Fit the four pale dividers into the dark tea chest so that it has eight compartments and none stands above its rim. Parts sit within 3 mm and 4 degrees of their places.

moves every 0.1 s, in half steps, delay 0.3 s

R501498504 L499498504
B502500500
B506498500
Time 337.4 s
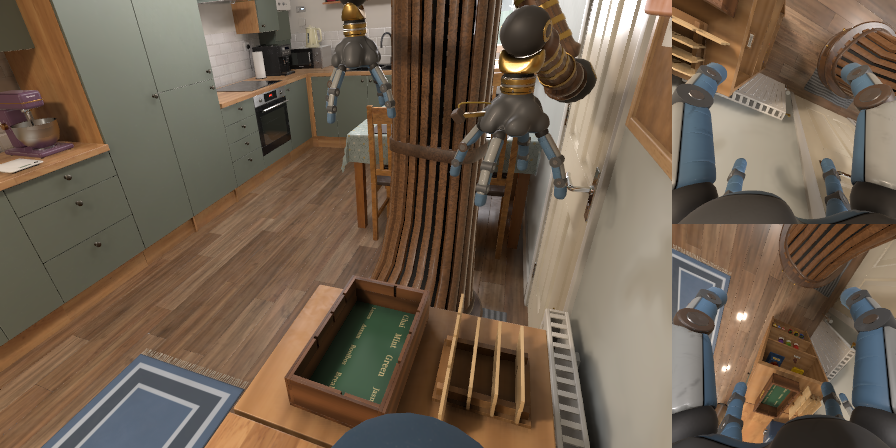C529 R512560514500600500574500432195t500390679i609500679m500609679r391500679e424455557 L584586435500600500426500568195t500610679i610500679m500390679r390500679e650551507

B511496500
B517495500
B524493500
R496502501 B529491500
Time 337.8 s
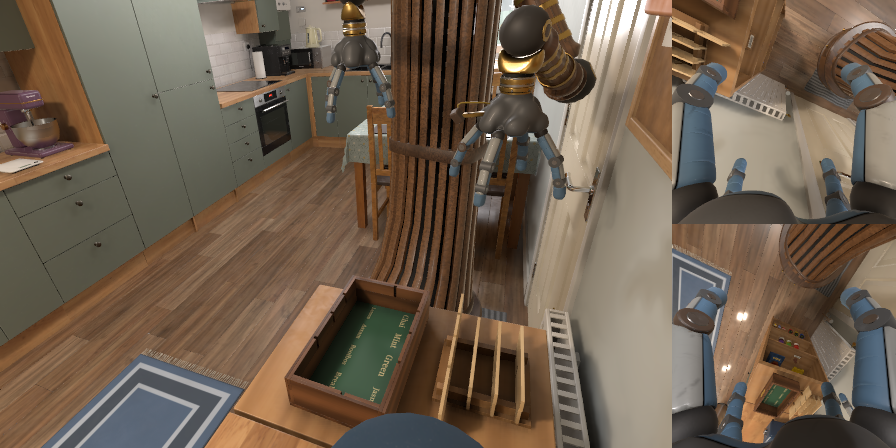C529 R511559514500600500574500432195t500390679i609500679m500609679r391500679e422455556 L582586434500600500426500568195t500610679i610500679m500390679r390500679e648551506

B533490500
B537489500
B541488501
B543487501
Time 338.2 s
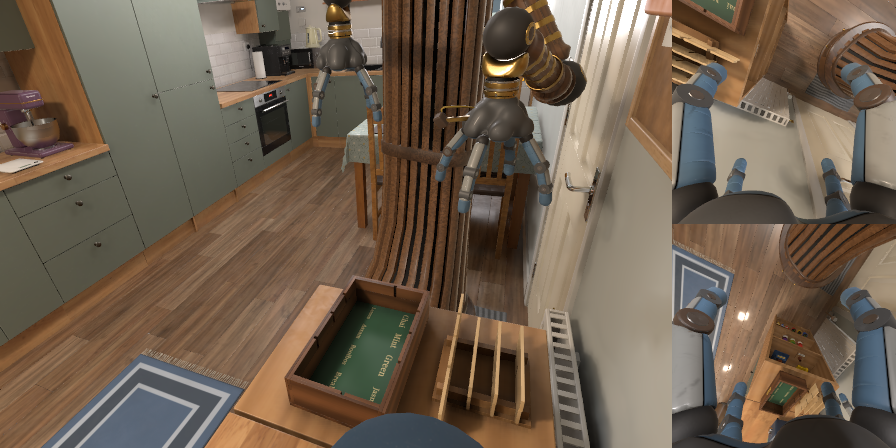C529 R499560507500600500574500432195t500390679i609500679m500609679r391500679e411455549 L571586427500600500426500568195t500610679i610500679m500390679r390500679e637551499

B546486500
B548485500
L499498504 B549485500
B549485500
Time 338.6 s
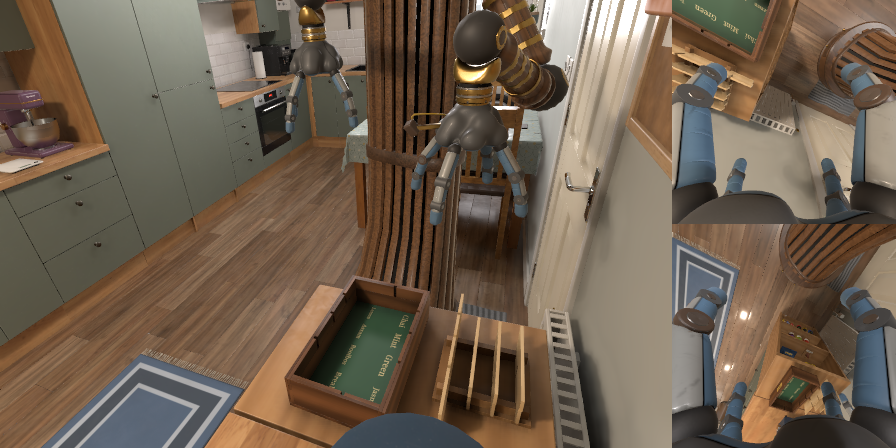C529 R483560497500600500574500432195t500390679i609500679m500609679r391500679e394455539 L554586417500600500426500568195t500610679i610500679m500390679r390500679e620551489

B549485500
B548485501
B546486501
B544487500
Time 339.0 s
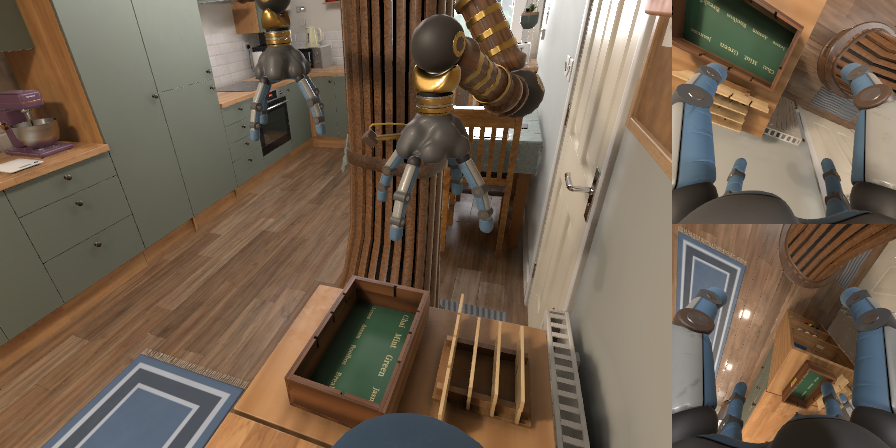C529 R463560485500600500574500432195t500390679i609500679m500609679r391500679e374455527 L535586406500600500426500567195t500610679i610500679m500390679r390500679e601551478

B541488500
B537489500
R501498504 B533490500
B528491500
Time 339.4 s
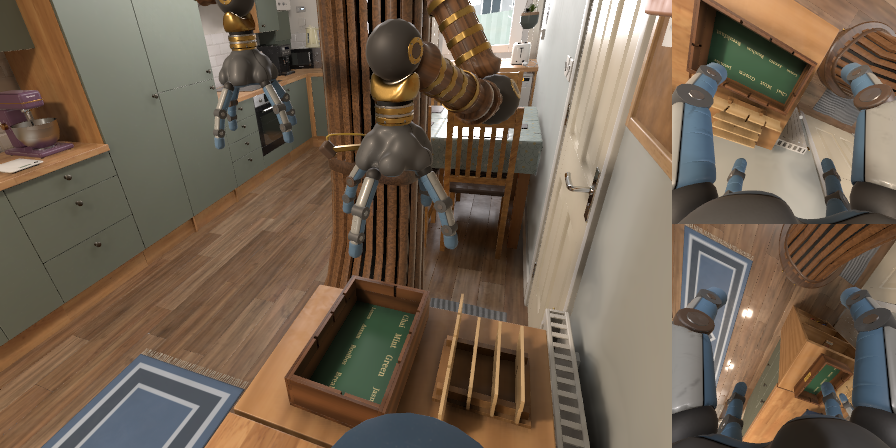C529 R445560475500600500574500433195t500390679i609500679m500609679r391500679e357455517 L517586395500600500426500567195t500610679i610500679m500390679r390500679e583551468

B523493500
B518495500
B512496500
B506498500
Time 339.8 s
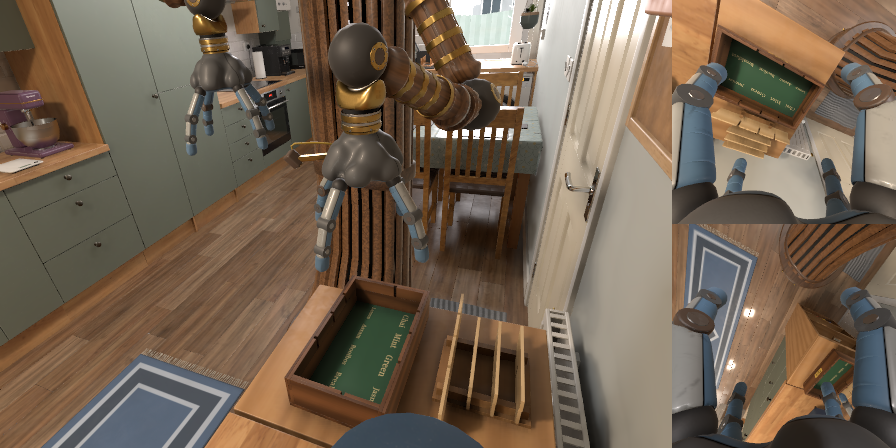C529 R434560468500600500574500433195t500390679i609500679m500609679r391500679e346455510 L506586388500600500426500567195t500610679i610500679m500390679r390500679e572551461

hold
hold
hold
hold
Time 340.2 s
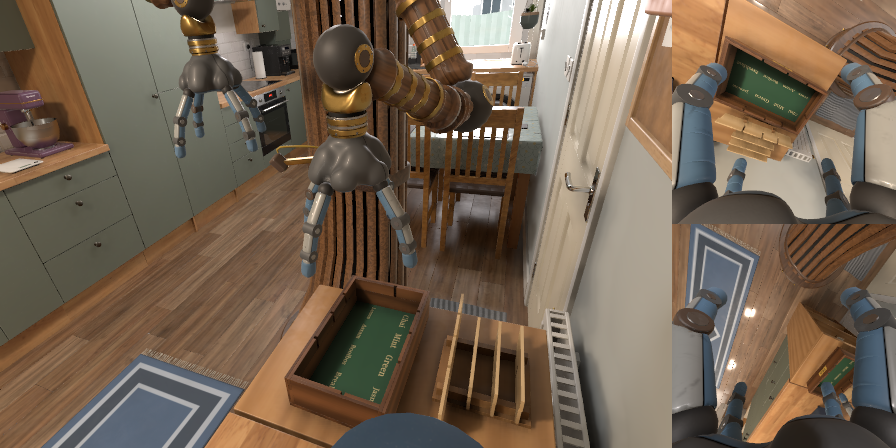C529 R431560466500600500574500433195t500390679i609500679m500609679r391500679e343455508 L503586387500600500426500567195t500610679i610500679m500390679r390500679e569551459

hold
L506502495500502500500t500497500i497500500m500503500r503500500e514490489
L517506490500506500500t500492500i491500500m500509500r509500500e529480486
L532510484500510500500t500488500i488500500m500512500r512500500e547466480
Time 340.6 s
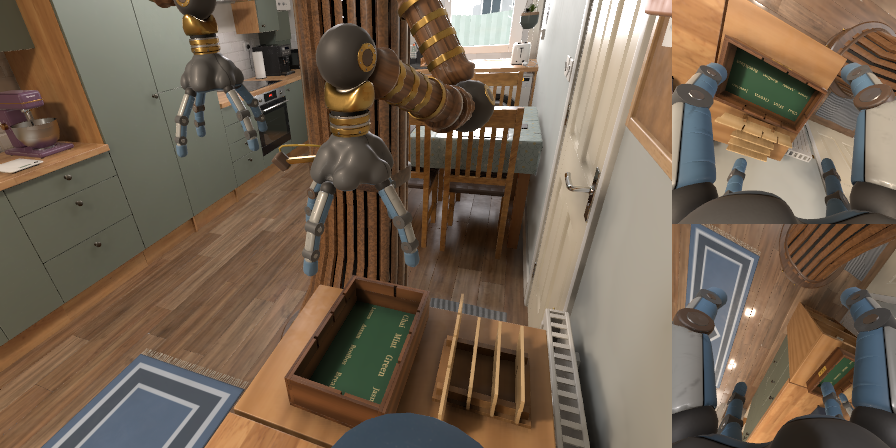C529 R431560466500600500574500433195t500390679i609500679m500609679r391500679e342455508 L503586387500600500426500567195t500610679i610500679m500390679r390500679e569551459

L542512479500514500500t500490500i489500500m500511500r511500500e559456476
L547514476499514502500t500492500i489500500m500511500r511500500e562450474
L543516475499514502500t500495500i489500500m500511500r511500500e558448473
L541514474498514499500t500495500i489500500m500511500r511500500e551448473
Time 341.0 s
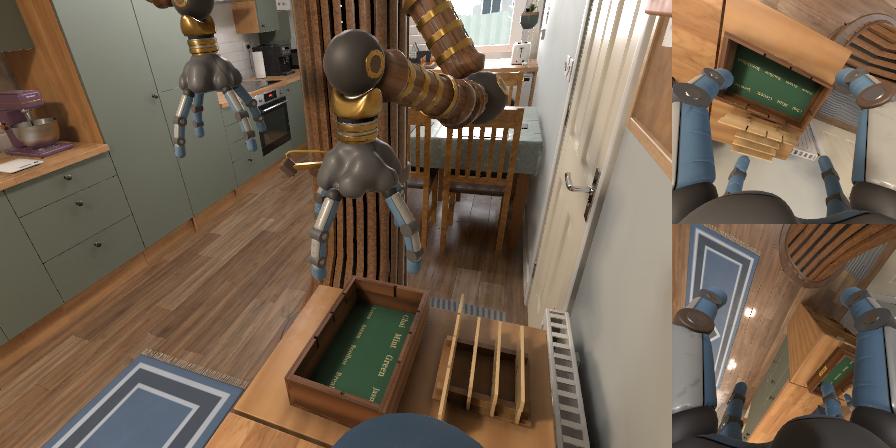C529 R431560466500600500574500433195t500390679i609500679m500609679r391500679e342455508 L509588383501600501431500573176t500598679i598500679m500402679r402500679e579544455

L538514476498514499500t500494500i489500500m500511500r511500500e539460482
L541514474499514502500t500492500i489500500m500511500r511500500
L543514475499514502500t500492500i488500500m500511500r511500500
L543514475500514500500t500491500i488500500m500511500r512500500
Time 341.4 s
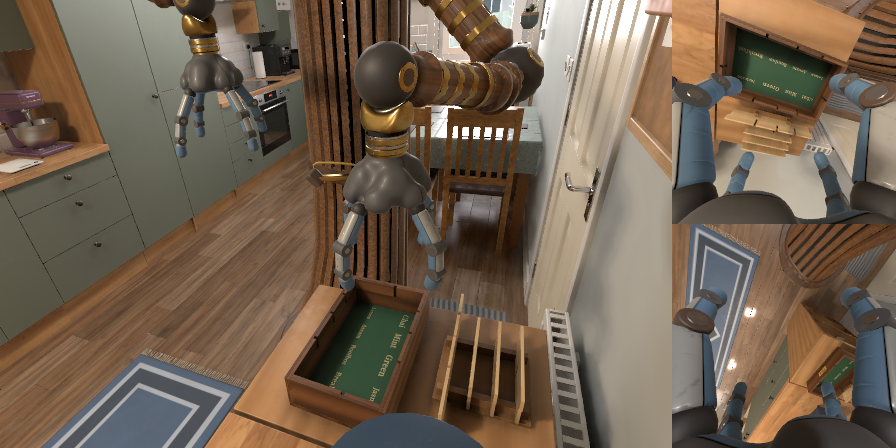C529 R431560466500600500574500433195t500390679i609500679m500609679r391500679e342455508 L518592376501600500440501580156t500591679i585500679m500415679r415500679e590534451

L542516477500514500500t500491500i488500500m500512500r512500500
L543516475498514499500t500491500i488500500m500512500r512500500
L541514474498514499500t500491500i488500500m500512500r512500500e504494499
L538516478498514499500t500491500i488500500m500512500r512500500e501498498
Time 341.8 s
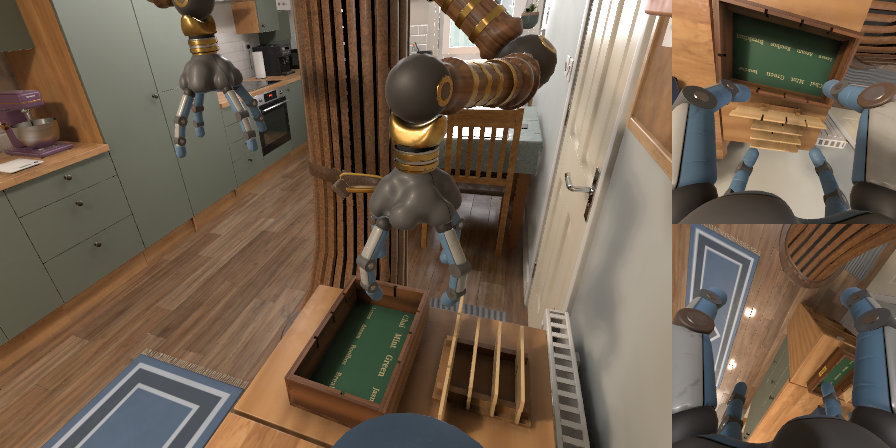C529 R431560466500600500574500433195t500390679i609500679m500609679r391500679e342455508 L528596370500600501449499586132t500580679i571500679m500429679r429500679e594530450

L535520481498512499500t500489500i488500500m500512500r512500500
L530524484500510500500t500488500i488500500m500512500r512500500
L522526488500506500500t500488500i487500500m500513500r513500500
L514528494498504499500t500487500i487500500m500513500r513500500
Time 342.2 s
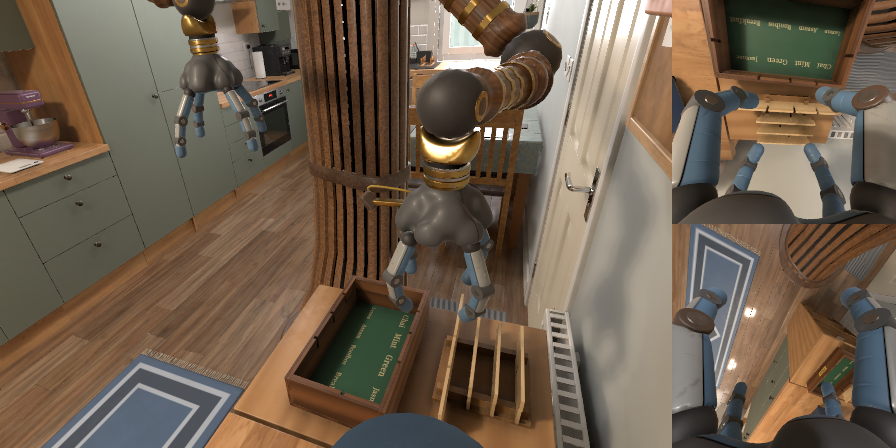C529 R431560466500600500574500433195t500390679i609500679m500609679r391500679e342455508 L536601364500600500458500591106t500568679i557500679m500443679r443500679e595529450

L507528498t500487500i487500500m500513500r513500500
L504524501498502499500t500487500i487500500m500513500r513500500
L501522502t500487500i487500500m500513500r513500500
L501514502t500487500i487500500m500513500r513500500
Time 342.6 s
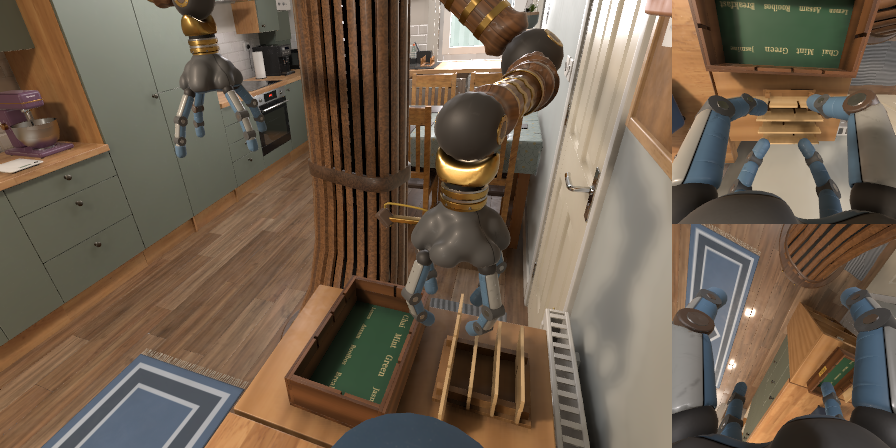C529 R431560466500600500574500433195t500390679i609500679m500609679r391500679e342455508 L540607362500600500462500592075t500552679i542500679m500458679r458500679e595529450

L501508502t500487499i488500499m500513499r512500499
L501504502t500487499i493500499m500507499r507500499
L499502504t500487499i495500499m500505499r505500499
L499500504t500498499i495500498m500505498r505500498
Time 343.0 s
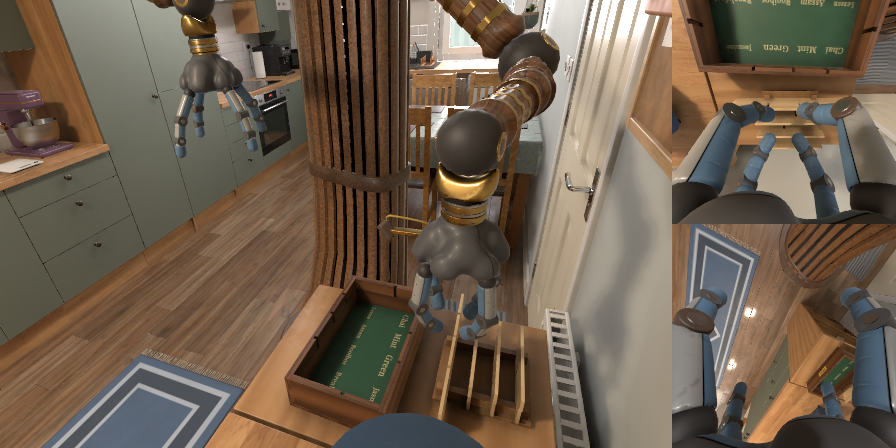C529 R431560466500600500574500433195t500390679i609500679m500609679r391500679e342455508 L540611361500600500462500593043t500536679i527500680m500473680r473500680e594530451

Lt500491495i481500491m500519491r519500491
Lt500497501i500500501m500500501r500500501
Lt500494498i494500497m500506497r506500497
Lt500488494i486500491m500514491r514500491
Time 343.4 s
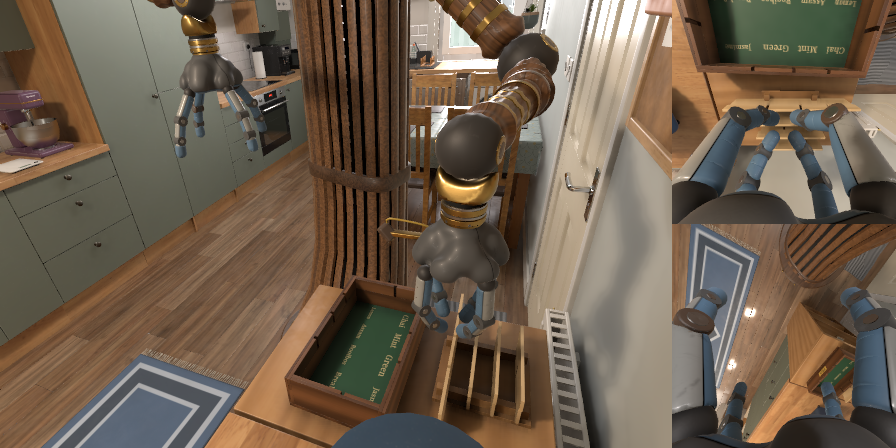C529 R431560466500600500574500433195t500390679i609500679m500609679r391500679e342455508 L540612361501600500462501593025t500526677i518500677m500482677r482500677e594530451

Lt500500502i506500503m500494503r494500503
L501496504t500504504i510500505m500490505r490500505
L500494506
hold
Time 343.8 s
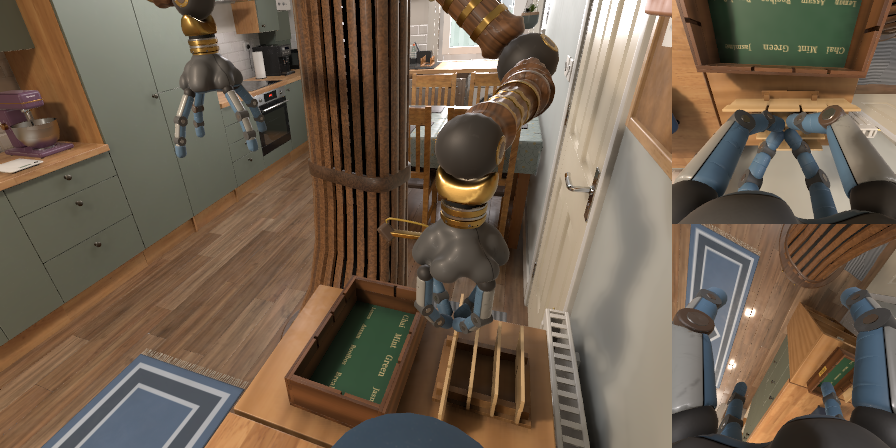C529 R431560466500600500574500433195t500390679i609500679m500609679r391500679e342455508 L540612361501600500462501593008t500516674i511501673m500489673r489501673e594530451

hold
hold
L501508504
L502518507
L505532510
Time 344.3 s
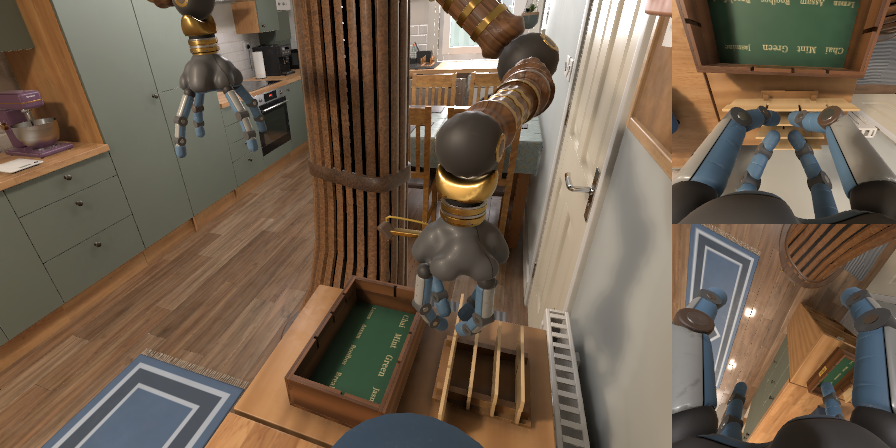C529 R431560466500600500574500433195t500390679i609500679m500609679r391500679e342455508 L540611362501600500462501593025t500522679i522500678m500478679r478500678e594530451

L505540512499500502500
L505544512
L505542510500500500500
L502536507
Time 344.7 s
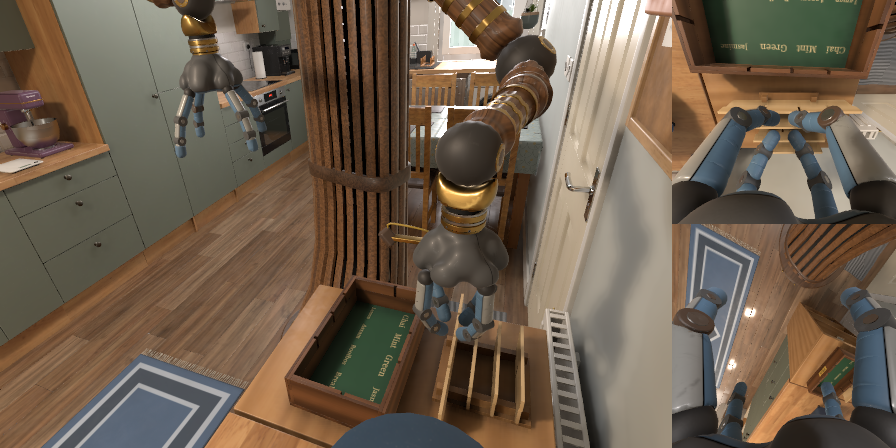C529 R431560466500600500574500433195t500390679i609500679m500609679r391500679e342455508 L541616363501600500462500593025t500522679i522500678m500478679r478500678e593532452

L498528506
L499522504
L499516502t500497500i498500500m500502500r502500500
L501508502500500500500t500495500i496500500m500504500r504500500
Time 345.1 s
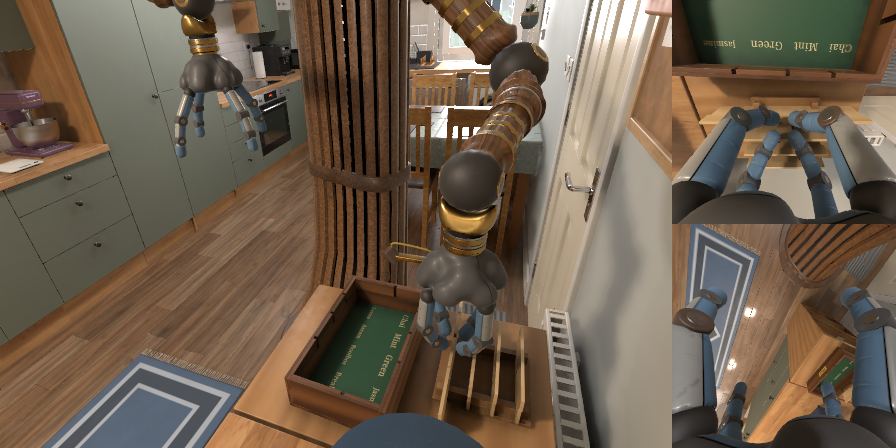C529 R431560466500600500574500433195t500390679i609500679m500609679r391500679e342455508 L542625364500600500462500592025t500522679i522500678m500478679r478500678e591535454

Lt500495500m500505500
Lt500495500i495500500m500505500r505500500
Lt500495500i495500500m500505500r505500500
L499498504t500495500i495500500m500505500r505500500
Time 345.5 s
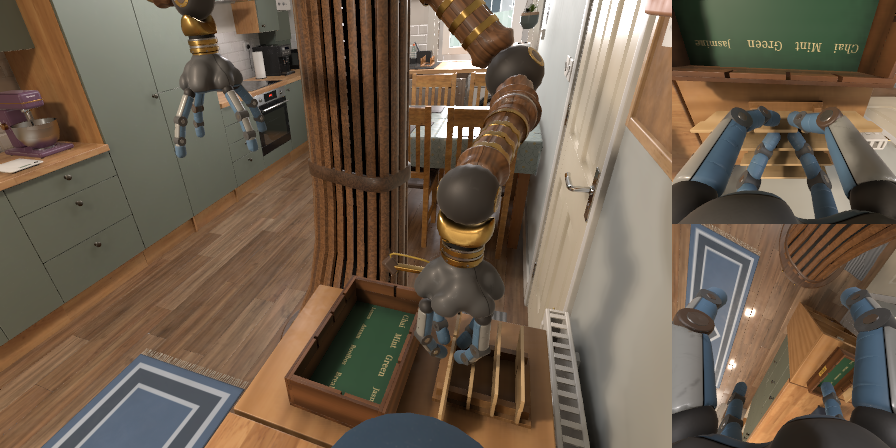C529 R431560466500600500574500433195t500390679i609500679m500609679r391500679e342455508 L542629364500600500462500592019t500519679i520500679m500480679r480500679e590536454

Lt500500499i495500500m500506500r501500500
Lt500498499i498500499m500503499r502500499
Lt500488493i484499490m501517489r517501490
Lt500477486i470499478m501531477r532501478
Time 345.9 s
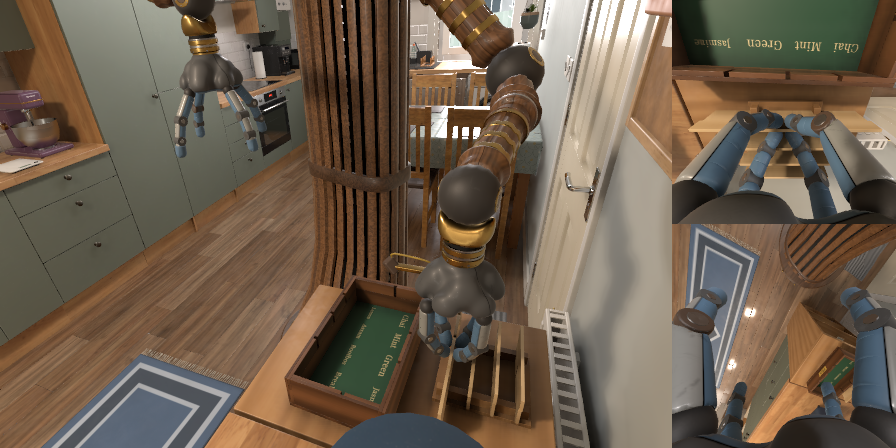C529 R431560466500600500574500433195t500390679i609500679m500609679r391500679e342455508 L542629364500600500462500592011t500514680i515500679m500484680r484500679e590536454

L499496502t500471479i462499468m502539467r540501468
L499486502i464498471m503537470r538502470
L501472504t500473481i466498472r537503470
L501452504e515484492
